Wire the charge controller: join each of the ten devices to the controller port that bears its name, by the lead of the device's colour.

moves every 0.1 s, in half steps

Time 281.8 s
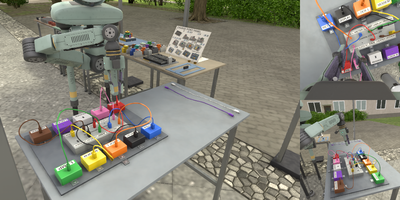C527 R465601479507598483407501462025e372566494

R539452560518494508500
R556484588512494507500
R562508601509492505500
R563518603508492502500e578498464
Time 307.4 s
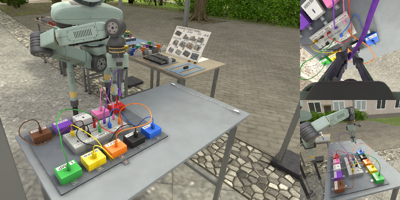C527 R466595462503599488599499517011e381559493

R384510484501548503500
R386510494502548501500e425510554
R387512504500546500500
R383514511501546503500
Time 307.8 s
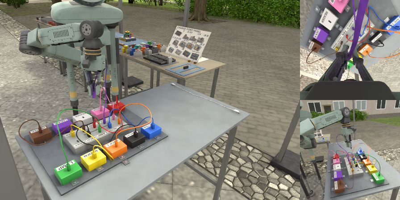C527 R441598460499599487598499481011e363561505

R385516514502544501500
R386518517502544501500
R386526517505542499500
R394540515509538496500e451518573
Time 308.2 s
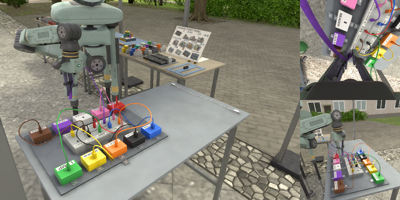C527 R416602464495599490587499450011e349564522

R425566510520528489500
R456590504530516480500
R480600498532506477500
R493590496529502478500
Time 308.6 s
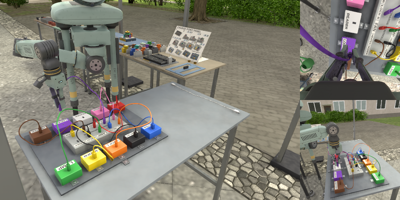C527 R405620465508599510579500438011e342576526

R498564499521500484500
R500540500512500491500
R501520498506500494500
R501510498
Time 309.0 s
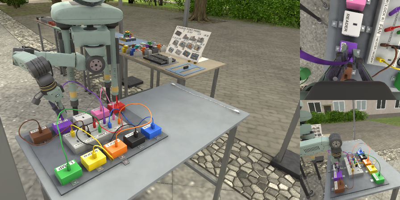C527 R404630464517596521578500438011e341584524

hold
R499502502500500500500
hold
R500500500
